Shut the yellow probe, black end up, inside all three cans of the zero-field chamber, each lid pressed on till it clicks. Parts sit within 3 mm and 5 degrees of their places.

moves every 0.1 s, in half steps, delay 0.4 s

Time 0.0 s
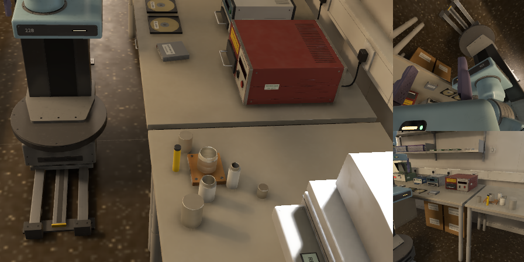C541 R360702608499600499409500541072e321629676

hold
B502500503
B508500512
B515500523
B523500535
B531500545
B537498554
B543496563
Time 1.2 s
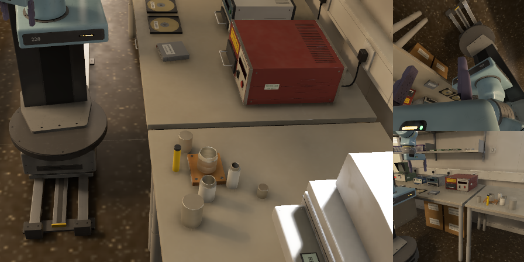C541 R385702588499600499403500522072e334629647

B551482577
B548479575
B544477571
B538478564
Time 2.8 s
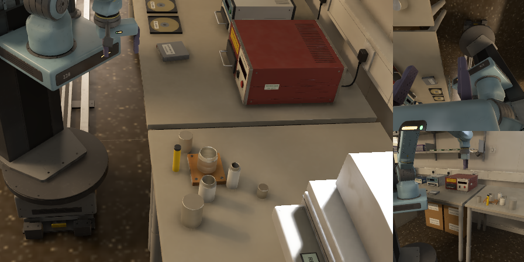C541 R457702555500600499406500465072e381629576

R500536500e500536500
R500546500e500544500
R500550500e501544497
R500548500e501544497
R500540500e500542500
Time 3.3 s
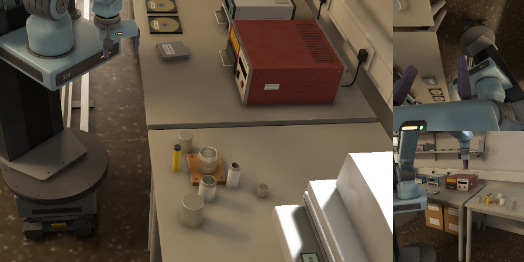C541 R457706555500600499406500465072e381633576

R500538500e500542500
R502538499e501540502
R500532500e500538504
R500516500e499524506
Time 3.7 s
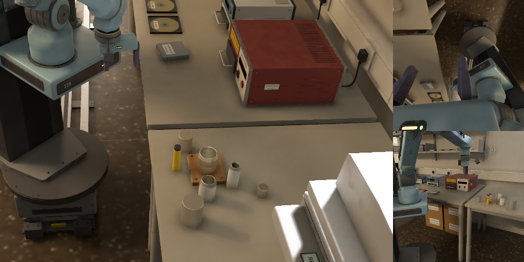C541 R457717555500600499406500465072e381643575

hold
hold
hold
hold
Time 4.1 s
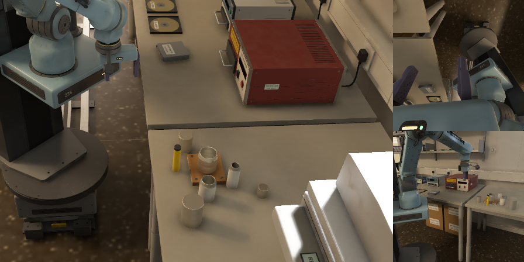C541 R457723555500600499406500465072e381650576

R516508488496496498485
R536516471491494494500
R556524454485490491500
R566526443482488490500
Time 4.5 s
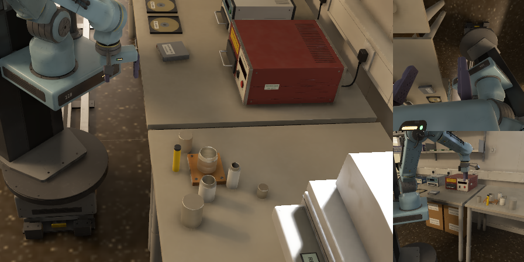C541 R457723555500600499406500465072e381650576

R574530438481486488500e546536457
R578532435480486487500e545540455
R579532434479486485500e547540459
R581530433477486486500e548540463
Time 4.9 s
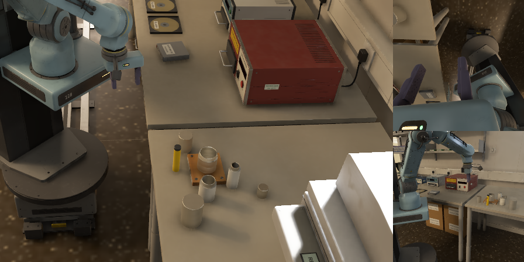C541 R466727548505599491408501460057e388654570

R579530434477486486500e549544465
R579530434479486485500
R579530434479484485500
R581530433477484486500
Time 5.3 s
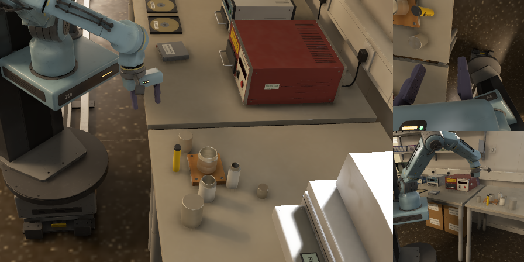C541 R485735532517595476414503449057e399663561

R579530434477486486500e550556471
R579530434479486485500e549562472
R576528437480486487500e547562478
R571526444481488488500e543558483
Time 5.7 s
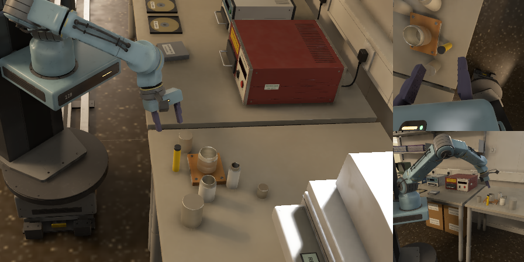C541 R500741520529589466419503441057e411673554

R549528461485492491500
R524528478491494494500
R509518492
hold
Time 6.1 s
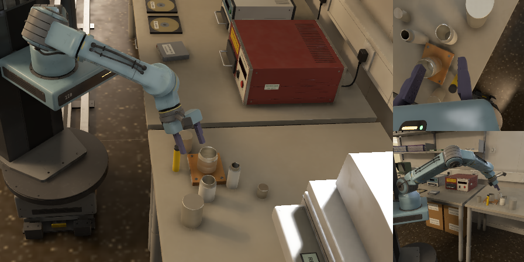C541 R519748505542579456427501432057e421687549

R500500500
hold
R500502500
R505514497
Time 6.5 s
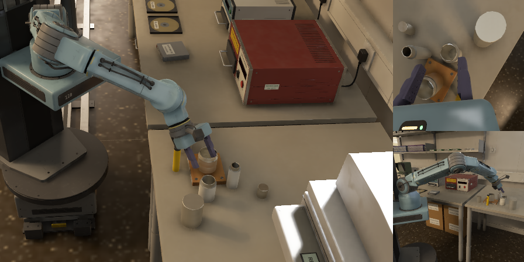C541 R522752502545576454429500430057e424691548

R510530494
R516540488500502500500
R519540486
R519536488
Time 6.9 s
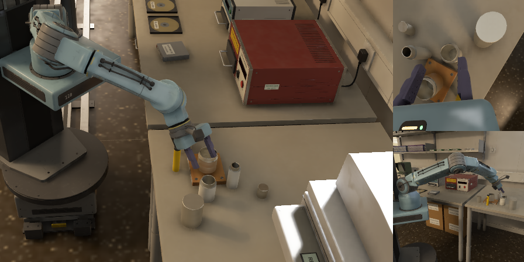C541 R523754502545576454429500430057e424691548

R515528491
R510522494e510524496
R506516499e504520495
R503510501e501510497
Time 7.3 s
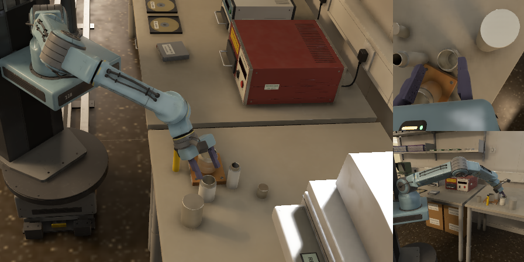C541 R527763499545576454428500431057e429698547

hold
hold
R500500500500500500460
R500500500500500500460
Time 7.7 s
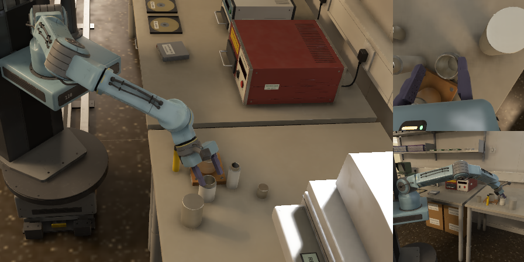C541 R528766499545576453428500431057e431702547

R500500500500500500460
R500500500500500500460
R500500500500500500490
R500500500500500500490
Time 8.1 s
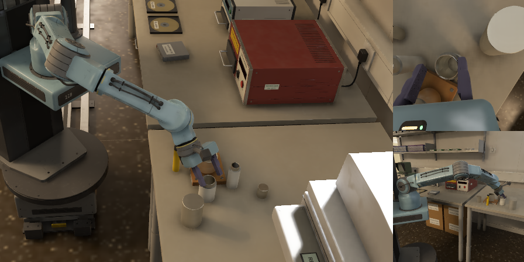C541 R528766499545576453428500431045e431702547

R500500500500500500490
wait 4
R500476500
R499450503
R499426510500498500500
R501418521e488452515
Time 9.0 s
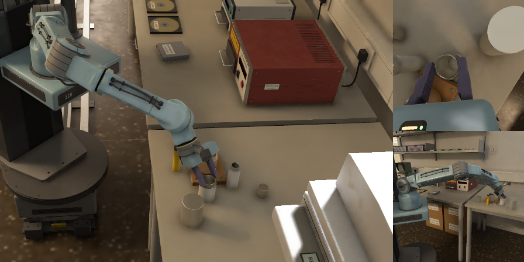C541 R528766499545576453428500431038e431702547

R502422548500494500500
R501440574500490500500
R502464591500490500500
R504484594500490500500e489462516
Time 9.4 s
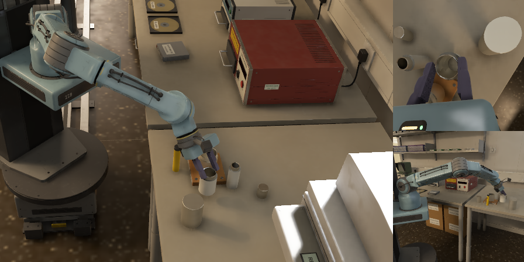C541 R528754500545576454429500430038e429693549

R504506571500492500500
R502518541502494499500
R501516516
hold
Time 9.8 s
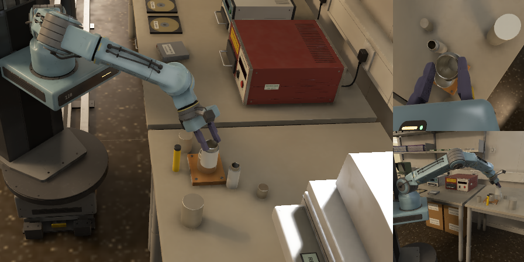C541 R528743519549576457434500425038e426682553

hold
hold
hold
R501502502
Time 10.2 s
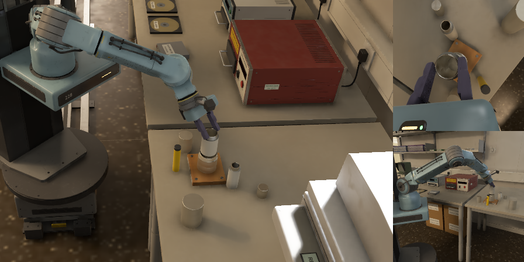C541 R529745524550576459436501423038e425681553

R501506502
R500510500501500502500
R500510500
R500510500
R500508500
hold
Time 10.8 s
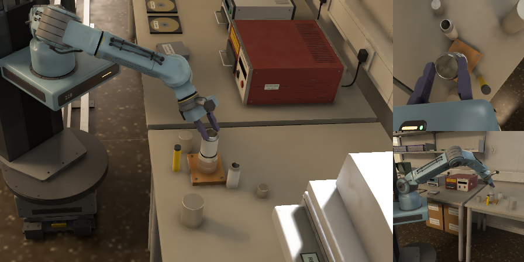C541 R529747524550577459436500423038e426682553

hold
R500512500
R500528500
R500536500
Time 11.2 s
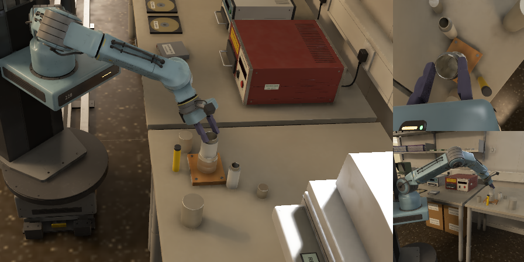C541 R529748524549577459436500423038e426683553

R500536500e505522490
R500534500e505524490
R500530500e505518492
R498522501e504512495
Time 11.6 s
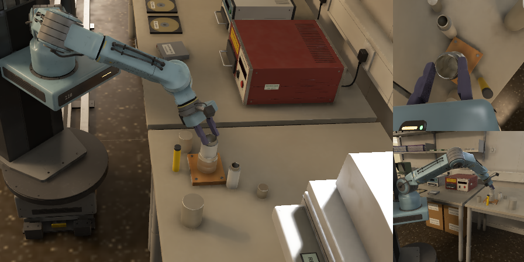C541 R529753524549577459436500423038e427685552

R500516500500500500513e502510496
R500508500
hold
hold
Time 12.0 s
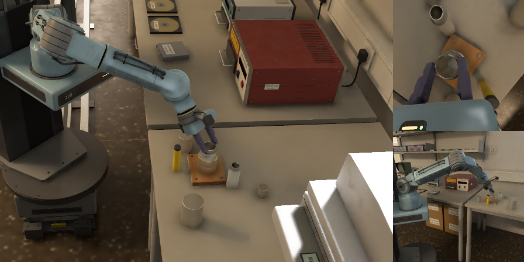C541 R529759525549577459436500423038e428689550

hold
R498498497
R497498495
hold
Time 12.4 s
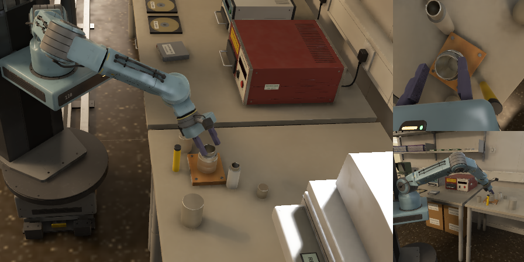C541 R529761525549577459436500423051e428690550

hold
hold
R502482499
R509466495
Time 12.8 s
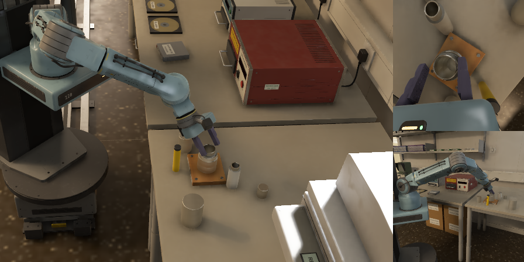C541 R528761524549577459436500423051e428690550

R532464483501500502500
R555476468502498503492e547522508
R566482462502498503500e558538506
R561488462502498503500
R544502475
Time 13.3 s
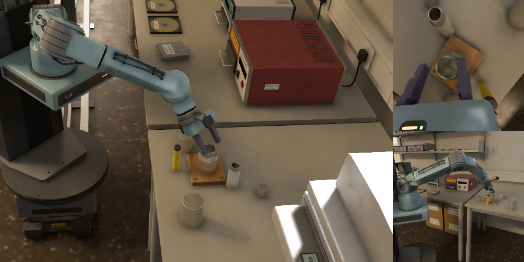C541 R531755522549577459436500423051e430688552

R525516487501500502500
R507512493
hold
hold
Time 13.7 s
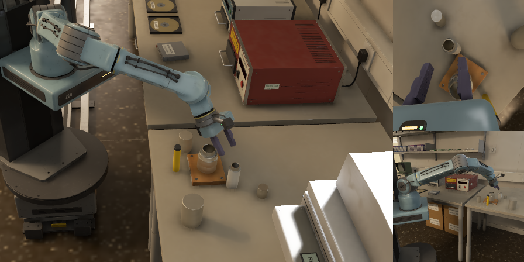C541 R544753515548579461437500422043e442696554

R500500500
R502502499
R507512496
R511524491
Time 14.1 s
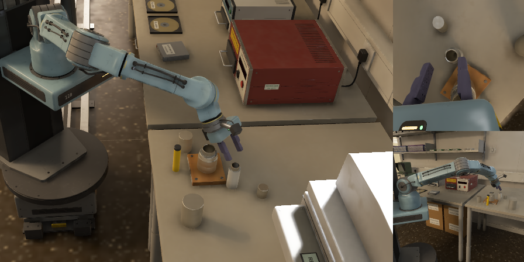C541 R545755514547579461437500422043e443697554

R513530490
R512526493
R511522498
R507516500
R504510500
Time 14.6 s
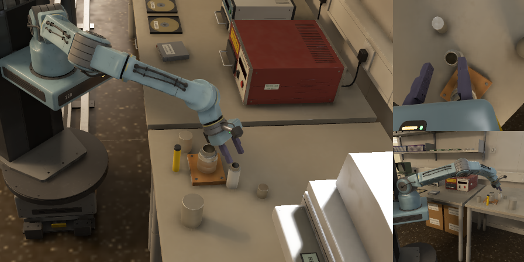C541 R547758513547579461437500422043e446701554

hold
hold
R498498501500500500460
R500500500500500500460
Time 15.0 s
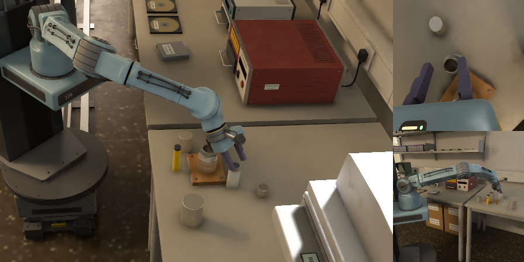C541 R548763512547579461437500422043e448704554

R500500500500500500460
hold
hold
hold
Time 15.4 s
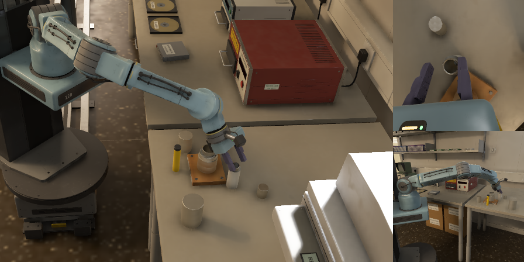C541 R549763512547579461437500422035e448704554

hold
hold
R500482500
R500460500e494486501
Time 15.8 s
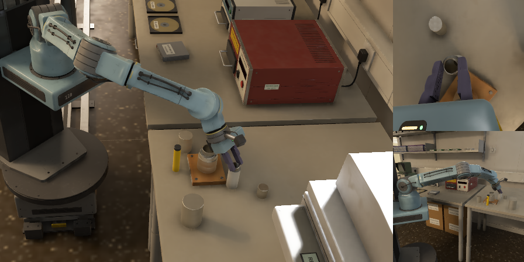C541 R549763512547579461437500422024e448704554

R499438503
R495426503
R489418509
R477420516
R460436530
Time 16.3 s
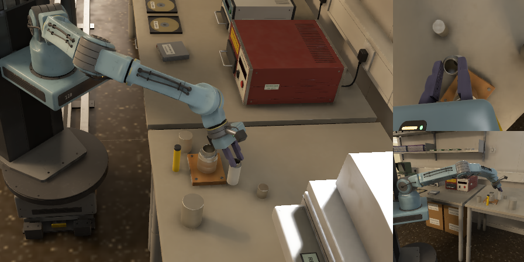C541 R549755512547579461437500422024e447700555

R444452542e438438498
R437476546e432446497
R439492545501502502500e439454500
R454508533
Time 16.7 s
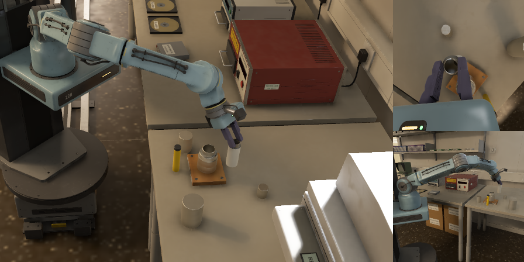C541 R543739516547579461437500422024e441687557

R476520517
R491518505
hold
R500500500
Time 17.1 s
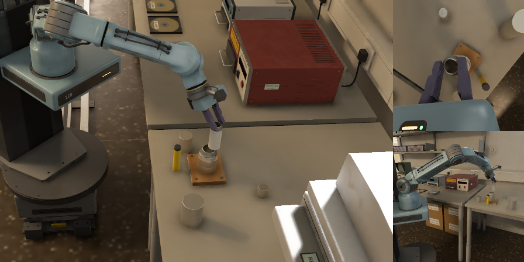C541 R531736525547579461436499423024e428678556

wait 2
R500502500
R500504500499500498500
R500508500
R500510500
R500510500
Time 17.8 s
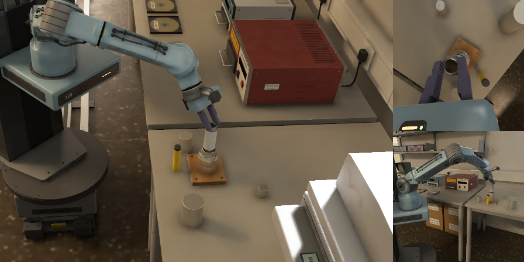C541 R530738526546580461436500423024e427678556

R500510500
hold
hold
R500500500
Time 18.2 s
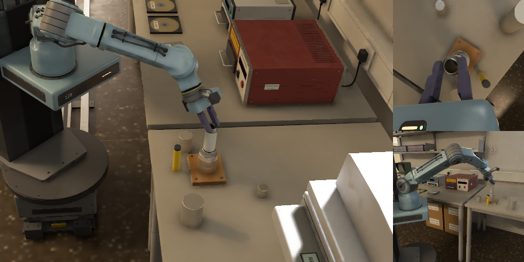C541 R530740526547579461436500423024e428679556

hold
R500502500
R500516500
R500532500
R500542500
R500542500e507524489
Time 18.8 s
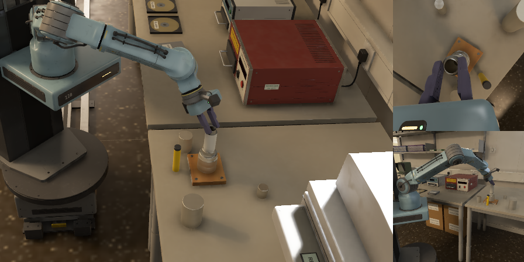C541 R530741526547579461436500423024e428679555

R500542500e504526488
R500540500e505522490
R501530502e506516494
R500520500500500500513e502510496
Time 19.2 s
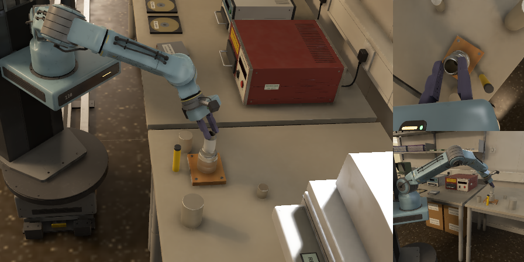C541 R530750526547579461436500423024e429683554

Re502504499
R500502500
hold
R500500500
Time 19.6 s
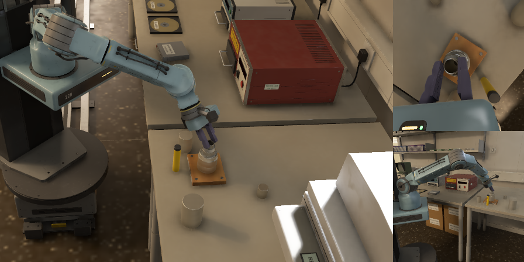C541 R530757526547579461436500423025e430687552

R496498498
R495498496
hold
hold
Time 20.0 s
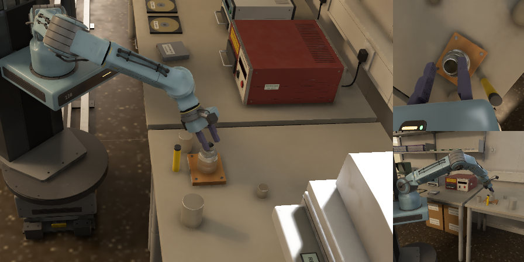C541 R530757526547579461436500423037e430687552

hold
R493480500
R480462503497502499500
R449466506495506496500e453462503
R417484507497508495500e426462499
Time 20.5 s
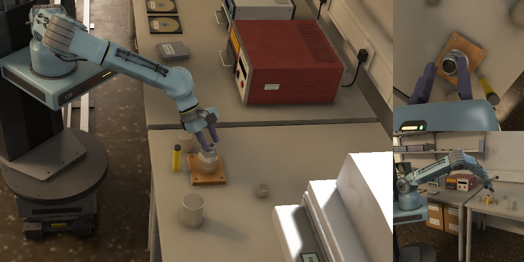C541 R529757525547579461436500423037e429686552

R401492507496510493500e417462502
R409496509494510494500e425468504
R435508505498508497500e448486499
R463518502499504498500
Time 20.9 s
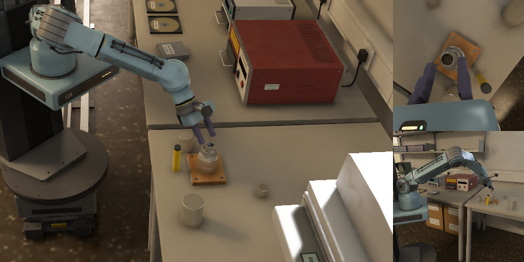C541 R519750526547577457434500425037e419679553

R487516501
R496506500
hold
hold
